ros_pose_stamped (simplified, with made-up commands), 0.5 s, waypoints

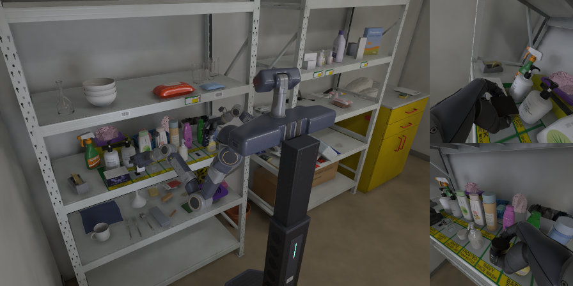R 570 31 150, -7 58 -81, 98 17 4, 23, tips 15 28 124, 23 65 125, 6 67 125, -10 43 56, -22 41 51. L 585 468 111, 81 -3 -59, -4 -100 -1, 38, tips 15 -19 125, 24 -73 125, 7 -72 125, -10 -41 62, -21 -40 56. Base. Camera -796 875 942, 74 -49 -47, -55 -83 0
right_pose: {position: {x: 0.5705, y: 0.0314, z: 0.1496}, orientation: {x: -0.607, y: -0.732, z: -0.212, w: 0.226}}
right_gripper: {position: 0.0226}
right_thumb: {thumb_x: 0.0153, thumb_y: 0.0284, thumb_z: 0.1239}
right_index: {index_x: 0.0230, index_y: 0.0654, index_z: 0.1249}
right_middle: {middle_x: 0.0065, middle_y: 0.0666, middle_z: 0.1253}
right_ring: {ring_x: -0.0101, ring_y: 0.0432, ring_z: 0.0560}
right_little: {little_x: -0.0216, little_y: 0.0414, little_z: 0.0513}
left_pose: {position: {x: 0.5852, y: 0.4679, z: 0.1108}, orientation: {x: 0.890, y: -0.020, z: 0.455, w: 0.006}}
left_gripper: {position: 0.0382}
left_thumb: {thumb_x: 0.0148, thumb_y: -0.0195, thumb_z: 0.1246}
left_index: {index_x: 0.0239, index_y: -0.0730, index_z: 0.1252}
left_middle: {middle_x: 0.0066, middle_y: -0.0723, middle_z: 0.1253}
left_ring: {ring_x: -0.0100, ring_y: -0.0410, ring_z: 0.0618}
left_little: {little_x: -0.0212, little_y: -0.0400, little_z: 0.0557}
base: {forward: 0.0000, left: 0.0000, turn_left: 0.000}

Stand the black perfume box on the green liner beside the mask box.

right_pose: {position: {x: 0.6095, y: 0.0740, z: 0.0984}, orientation: {x: -0.664, y: -0.697, z: -0.195, w: 0.186}}
right_gripper: {position: 0.0080}
right_thumb: {thumb_x: 0.0171, thumb_y: 0.0513, thumb_z: 0.1159}
right_index: {index_x: 0.0224, index_y: 0.0540, index_z: 0.1217}
right_middle: {middle_x: 0.0054, middle_y: 0.0549, middle_z: 0.1205}
right_ring: {ring_x: -0.0104, ring_y: 0.0426, ring_z: 0.0561}
right_little: {little_x: -0.0212, little_y: 0.0414, little_z: 0.0513}
left_pose: {position: {x: 0.6082, y: 0.4762, z: 0.0802}, orientation: {x: 0.891, y: 0.008, z: 0.454, w: -0.007}}
left_gripper: {position: 0.0235}
left_thumb: {thumb_x: 0.0156, thumb_y: -0.0244, thumb_z: 0.1241}
left_index: {index_x: 0.0238, index_y: -0.0707, index_z: 0.1251}
left_middle: {middle_x: 0.0063, middle_y: -0.0700, middle_z: 0.1247}
left_ring: {ring_x: -0.0101, ring_y: -0.0411, ring_z: 0.0617}
left_little: {little_x: -0.0208, little_y: -0.0400, little_z: 0.0556}
